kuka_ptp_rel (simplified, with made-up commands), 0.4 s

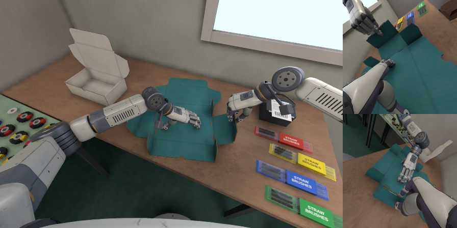R joints 67 61 -70 104 102 -67 -44, 489 -225 101, -1 -7 -100, 14 99 -7, 0, tips 15 35 124, 17 53 125, 7 45 62, -10 42 56, -22 42 51. L joints 53 26 -68 92 74 -60 -30, 504 -18 -3, 2 -2 -100, -10 99 -2, 96, tips 15 37 105, 21 -130 107, 4 -130 108, -12 -131 104, -31 -125 83. Torso joints 607. Base. Head 3 50. Camera 123 4 564, 64 3 -77, 5 -100 0

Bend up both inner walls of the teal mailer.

R: GRIP(18.1)
R: SET_thumb({thumb_x -0.1, thumb_y -10.3, thumb_z 0.2})
R: SET_index({index_x -1.7, index_y 13.3, index_z -0.2})
R: SET_middle({middle_x 0.0, middle_y -0.5, middle_z 7.1})
R: SET_ring({ring_x 0.5, ring_y -2.1, ring_z 8.3})
R: SET_little({little_x 0.4, little_y -2.1, little_z 6.0})
